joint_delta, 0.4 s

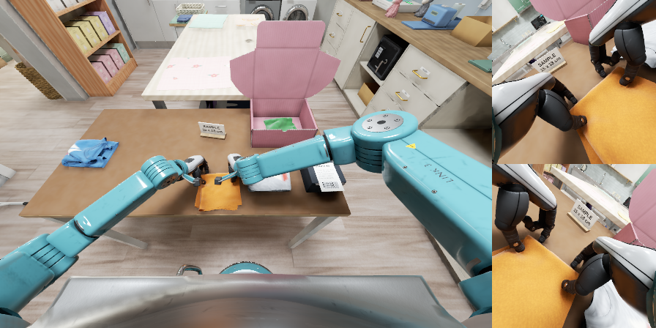R joints 83 8 -116 91 28 -54 108, 478 57 818, -1 19 -98, 98 18 3, 19, tips 14 23 124, 15 71 125, 7 44 74. L joints 25 38 -42 111 23 -61 46, 470 158 818, 0 -20 -98, -99 12 -2, 19, tips 15 -23 124, 15 -70 125, 7 -43 74. Torso joints 320. Base. Head 0 54. Camera 135 0 1366, 58 0 -81, 0 -100 0

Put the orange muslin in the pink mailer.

R496501499501493498504492t502506501i500495500m500500500 L498499500499498502500494t500495500i500505500m500500500 B500500500
